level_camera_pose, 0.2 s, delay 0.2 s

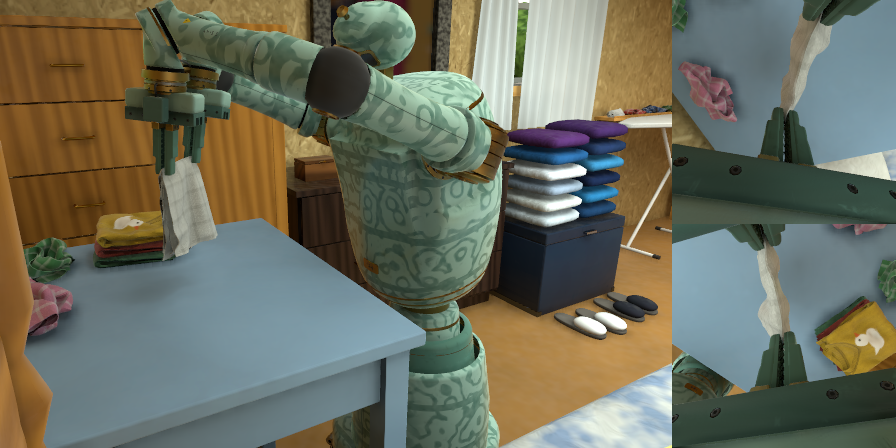R -264 149 906, -13 98 -14, -99 -12 10, 3. L -280 150 805, -11 99 0, 99 11 -11, 4. Base. Camera 1204, 0 30 95, 100 1 0
R434537476487598486401488510003 L430538451489599500599511489004 B500500500

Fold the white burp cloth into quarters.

R427534478485598485402483488001 L428534453483599499598517512000
